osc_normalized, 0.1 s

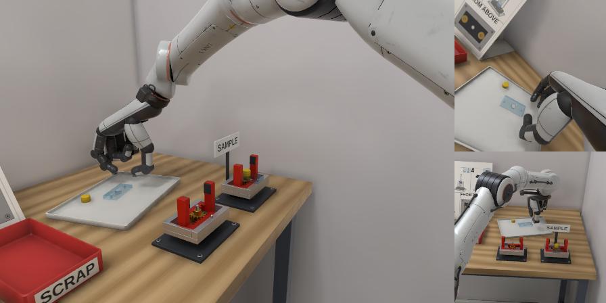R 838 -139 33, -1 0 -100, 91 41 -1, 21, tips 24 37 155, 24 96 156, 9 62 105, -14 57 94, -30 55 85. Camera 203 238 299, 62 -73 -28, -76 -65 0

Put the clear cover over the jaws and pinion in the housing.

[-0.011, 0.016, -0.025, 0.000, 0.000, 0.000, 0.69, 0.000, 0.000, 0.000, 0.000, 0.000, 0.000, 0.000, 0.000, 0.000, 0.000, 0.000, 0.000, 0.000, 0.000, 0.000]
